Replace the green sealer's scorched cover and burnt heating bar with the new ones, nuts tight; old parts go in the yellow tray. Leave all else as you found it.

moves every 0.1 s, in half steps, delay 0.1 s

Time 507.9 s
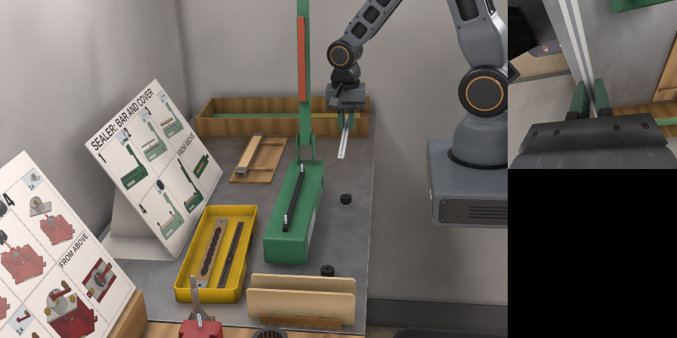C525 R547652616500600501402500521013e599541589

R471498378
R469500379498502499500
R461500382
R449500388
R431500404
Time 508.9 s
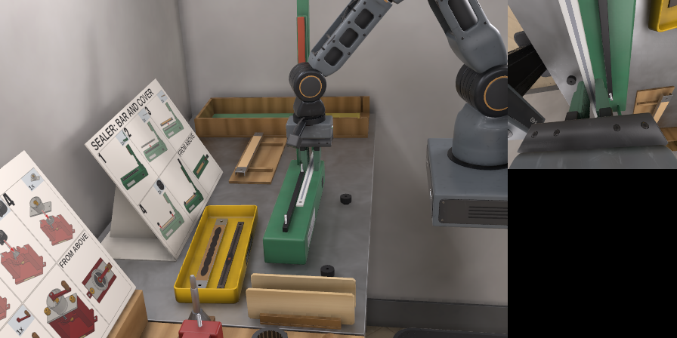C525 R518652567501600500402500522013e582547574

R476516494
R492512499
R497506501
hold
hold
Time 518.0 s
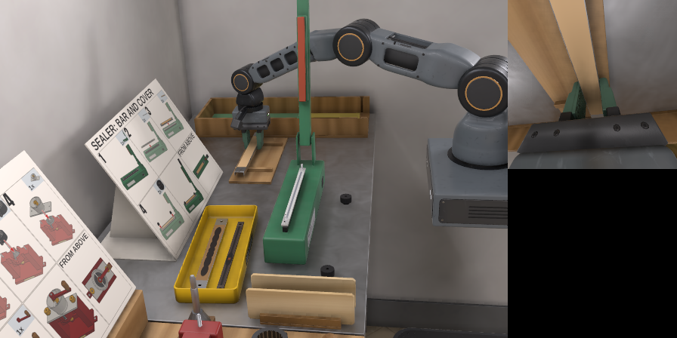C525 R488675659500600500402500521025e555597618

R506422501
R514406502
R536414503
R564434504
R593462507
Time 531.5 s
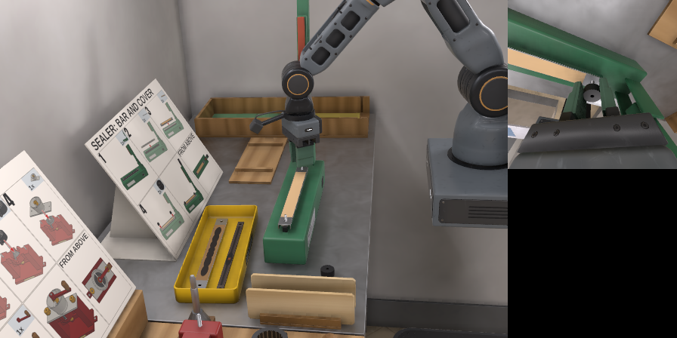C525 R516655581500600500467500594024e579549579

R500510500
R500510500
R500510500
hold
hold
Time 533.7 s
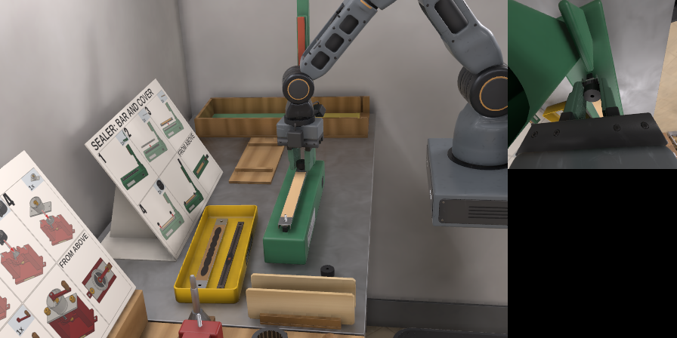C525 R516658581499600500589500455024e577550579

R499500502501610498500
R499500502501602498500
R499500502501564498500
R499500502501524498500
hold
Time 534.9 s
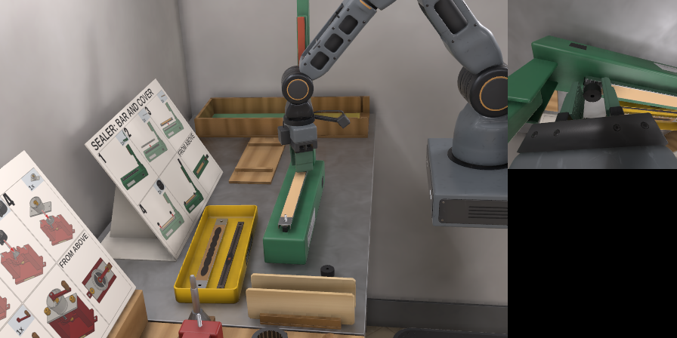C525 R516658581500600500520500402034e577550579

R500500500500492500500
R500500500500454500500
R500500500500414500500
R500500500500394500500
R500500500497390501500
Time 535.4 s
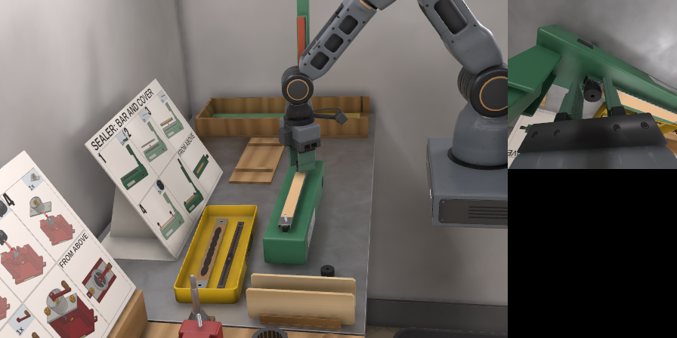C525 R516658581500600500551500414034e577550579

R500500500497390501500
R499500502500390500500
R500500500500390500500
R500500500500390500500
R500500500500390500500
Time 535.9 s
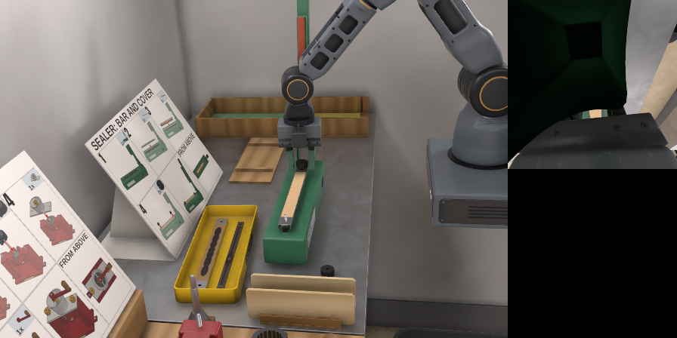C525 R516658581500600500600500508034e577550579

R500500500498390499500
R500500500498388499500
R502500501500390500500
R502500501499390502500
R500500500498390499500
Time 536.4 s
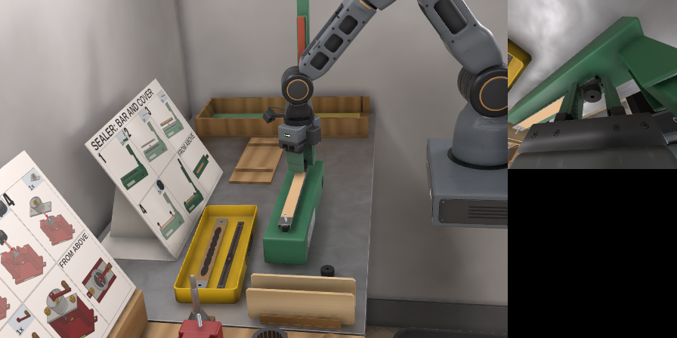C525 R516658581500600500554500584034e577550579

R500500500498390499500
R500500500500396500466
R500500500500436500500
R500500500500476500500
hold
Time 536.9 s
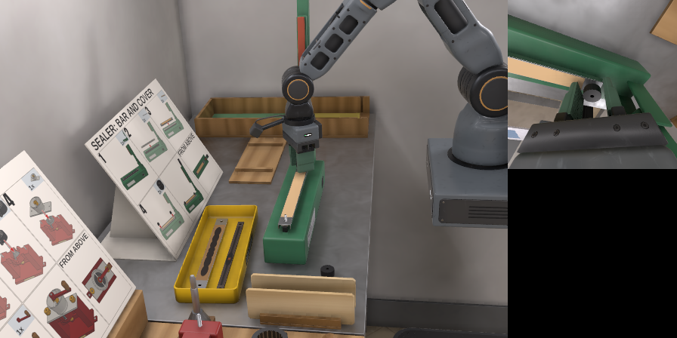C525 R516658581500600500467500594034e577550579

hold
hold
R500500500500508500500
R500500500500546500500
R500500500500588500500
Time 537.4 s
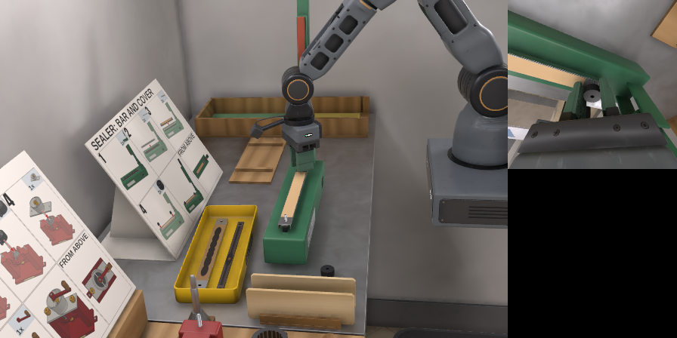C525 R516658581500600500468500595024e577550579

R500500500500606500500
R500500500500610500500
R500500500503610499500
R500500500503610499500
R500500500503610499500
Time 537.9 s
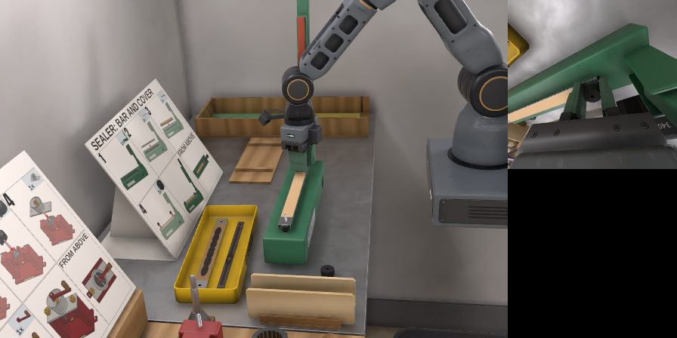C525 R516658581500600500556500583024e577550579

R500498500503610499500
R500498500503610499500
R500498500501610498500
R500498500501612498500
R500498500501612498500
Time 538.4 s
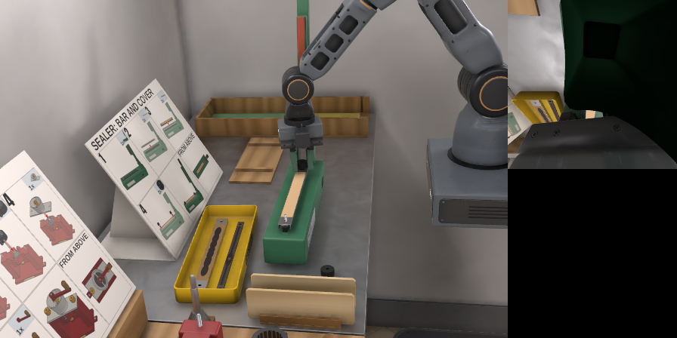C525 R516658581500600500600500495024e577550579

R500498500501610498500
R500498500501610498500
R500498500501610498500
R500498500501602498500
R500498500501566498500
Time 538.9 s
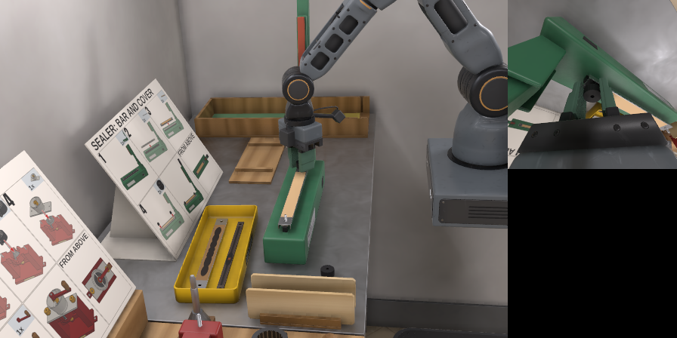C525 R516658581500600500548500412024e577550579

hold
R500498500500504500500
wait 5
R500496500
hold
hold
R500496500500500500510
hold
hold
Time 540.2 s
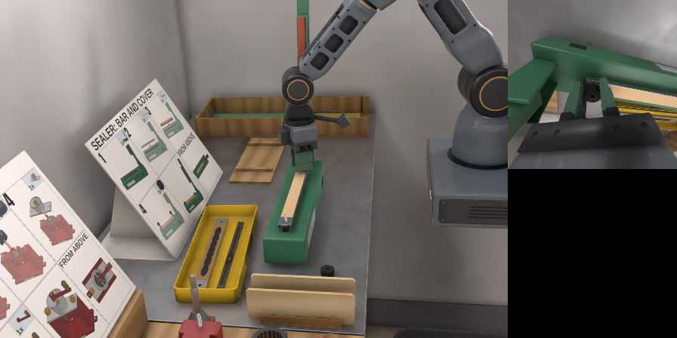C525 R516658581500600500520500402024e577550579

hold
R502500501
hold
R500500500500476500500
R500500500500432500500
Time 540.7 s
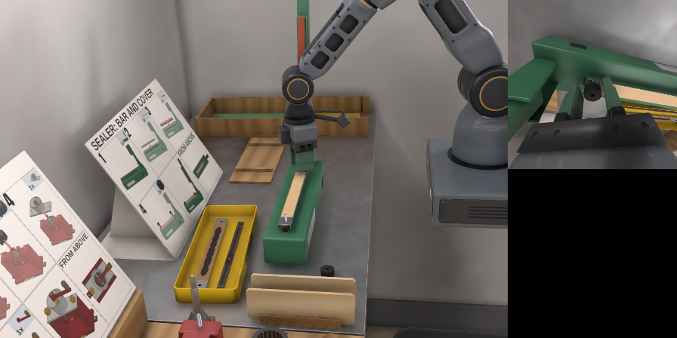C525 R516657581500600500520500402034e577550579

R500500500500400500500
R500500500500390500500
R500500500498390499500
R500500500498390499500
R502500501500390500500
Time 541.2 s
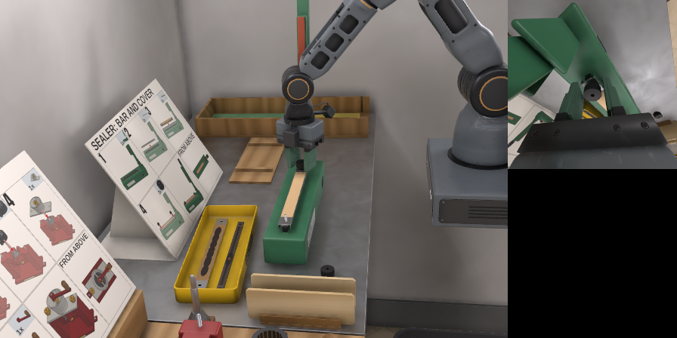C525 R516657581500600500586500449034e577550579

R502500501500388500500
R500500500498390499500
R500500500498390499500
R500500500499390502500
R500500500499390502500
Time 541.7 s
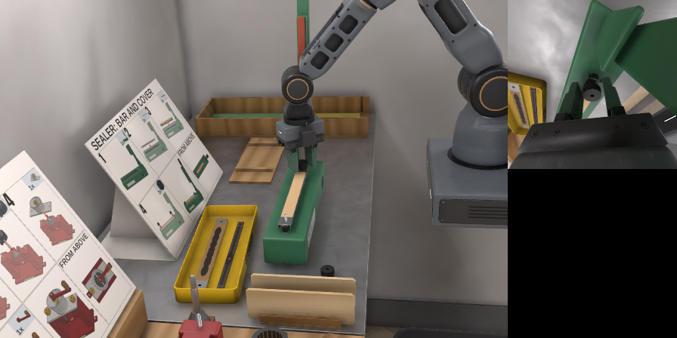C525 R516658581500600500588500547034e577550579

R500500500500390500500
R499500502500390500500
R500500500498390499500
R500500500498388499500
R500500500500412500500
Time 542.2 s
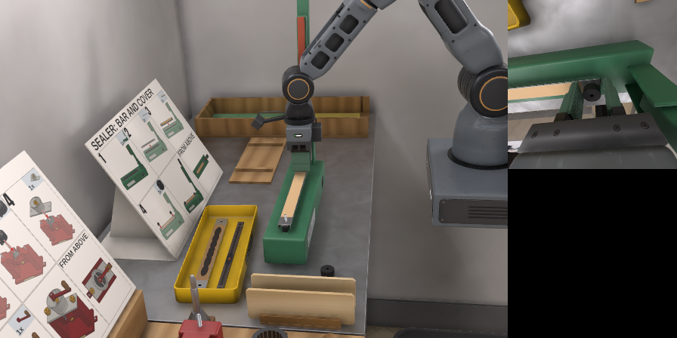C525 R516657581500600500496500600034e577550579

R500500500500458500500
R500500500500490500500
hold
R500500500500500500466
hold
hold
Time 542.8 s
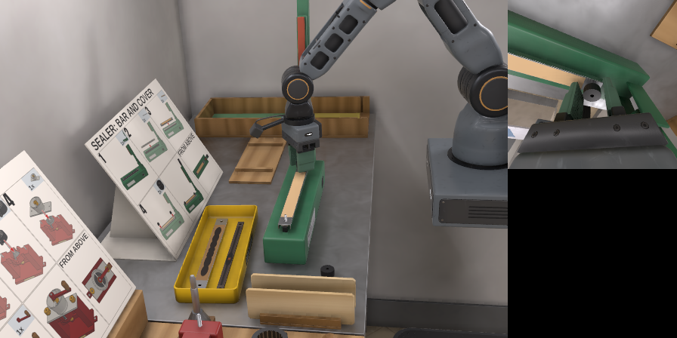C525 R516658581500600500467500594034e577550579

hold
hold
hold
R500500500500524500500
R500500500500568500500
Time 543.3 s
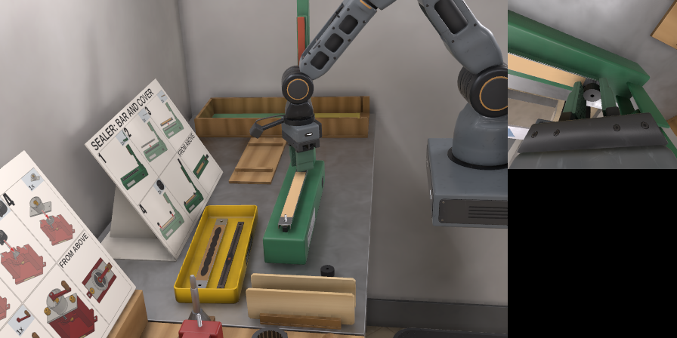C525 R516658581500600500467500594025e577550579

R500500500502600501500
R500500500502610501500
R500500500501610498500
R500500500501610498500
R500500500503610499500
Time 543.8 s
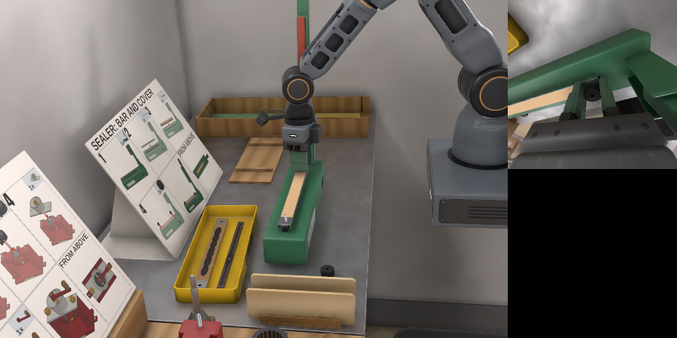C525 R516658581500600500548500588025e577550579

R500500500503610499500
R500500500502610501500
R500498500500612500500
R500498500501610498500
R500498500501610498500
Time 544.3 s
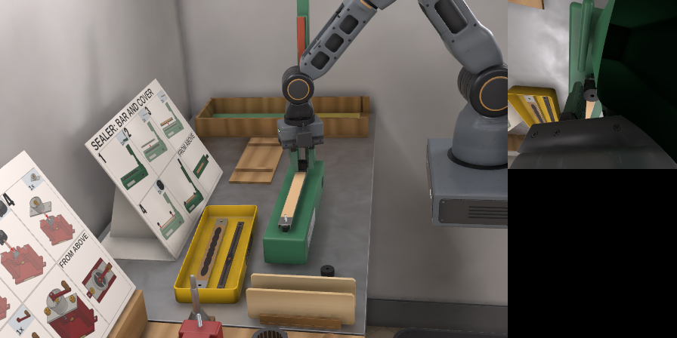C525 R516658581500600500600500505025e577550579

R500498500501610498500
R500498500501612498500
R500498500501610498500
R500498500501610498500
R500498500501586498500
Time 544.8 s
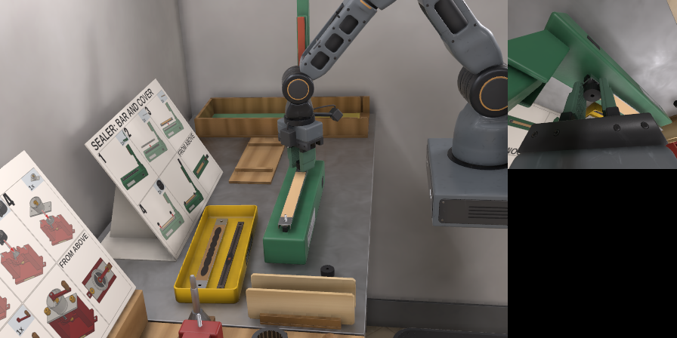C525 R516658581500600500556500417025e577550579

R500498500500542500500
hold
hold
R500498500500500500510
R500498500500500500509
hold
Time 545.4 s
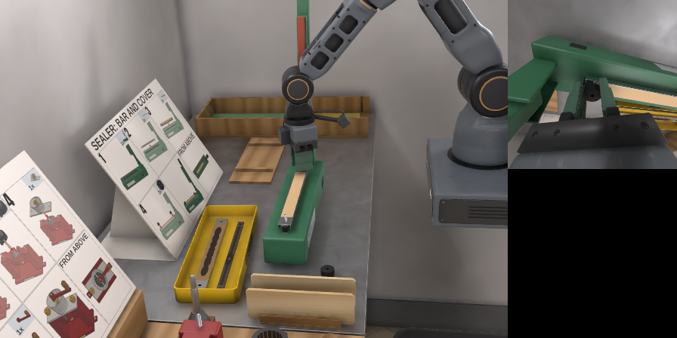C525 R516658581500600500520500402025e577550579

hold
R502500501500492500500
R502500501500454500500
R500500500500414500500
R500500500500394500500
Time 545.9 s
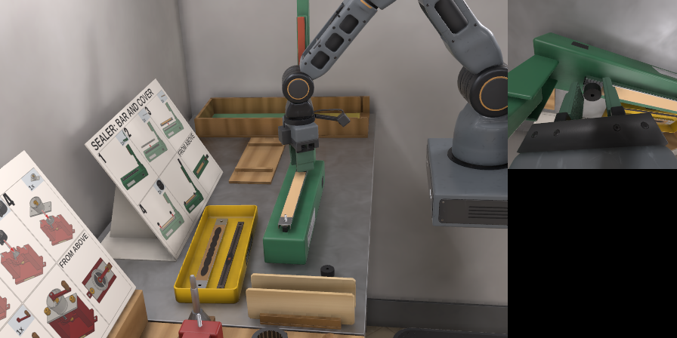C525 R516657581500600500534500406034e578550579

R500502500500390500500
R500500500498390499500
R500500500498390499500
R499500502500390500500
R500500500499390502500
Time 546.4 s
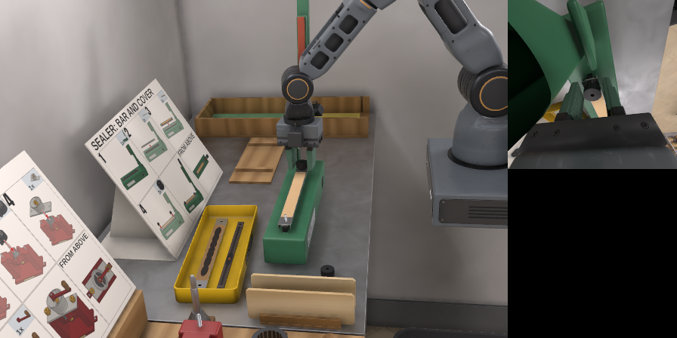C525 R516657581500600500597500478034e577550579

R500500500497390501500
R500500500498390499500
R500500500500390500500
R500500500500388500500
R500500500500390500500
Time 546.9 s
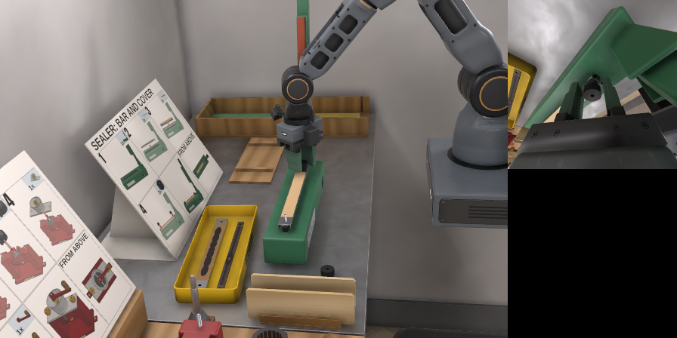C525 R516658581500600500570500572034e577550579

R500500500500390500500
R500500500500388500500
R500500500498396499500
R500500500498436499500
R500500500500476500500
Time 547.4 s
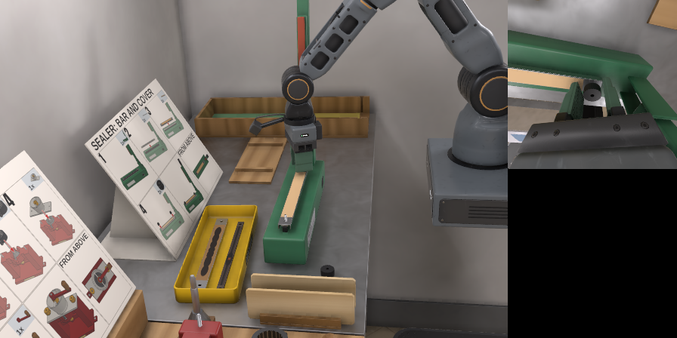C525 R516658581500600500477500597034e577550579

hold
R500500500500500500466
hold
hold
hold
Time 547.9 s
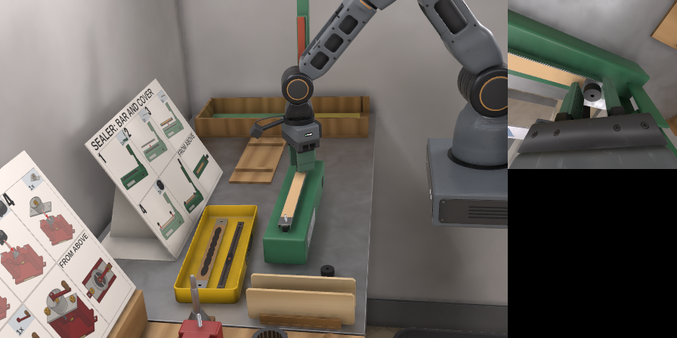C525 R516658581500600500466500594030e577550579

hold
hold
R500498500500508500500
R500498500500546500500
R500498500500588500500
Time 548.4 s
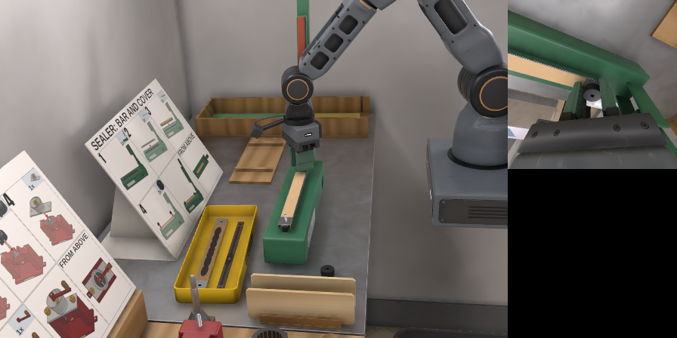C525 R516658581500600500468500595025e577550579

R500498500502606501500
R500498500502610501500
R500498500502610501500
R500498500500612500500
R500498500501610498500
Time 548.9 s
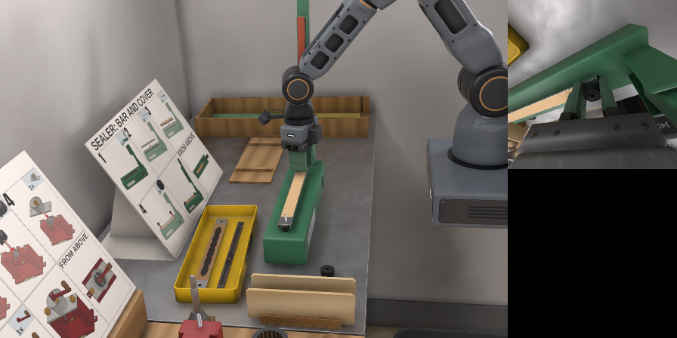C525 R516658581500600500565500576025e577550579

R500498500501610498500
R500498500501612498500
R500498500501610498500
R500498500501610498500
R500498500501610498500
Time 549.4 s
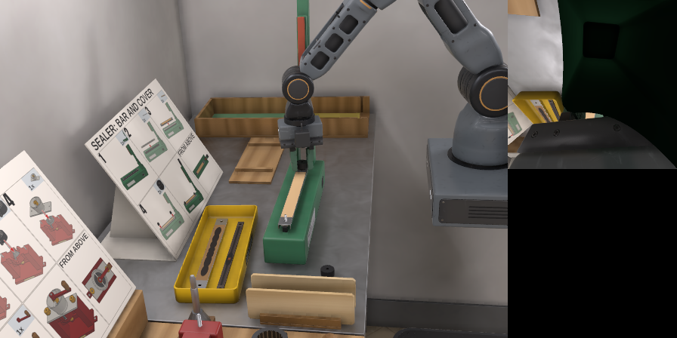C525 R516658581500600500600500495025e577550579

R500498500501610498500
R500498500501612498500
R500498500501610498500
R500498500501604498500
R500498500501566498500
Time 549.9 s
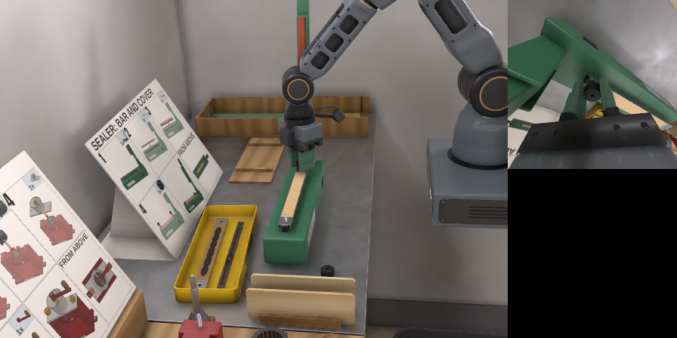C525 R516658581500600500548500412025e577550579

hold
R500498500500504500500
hold
R500498500500500500510
R500498500500500500509
hold
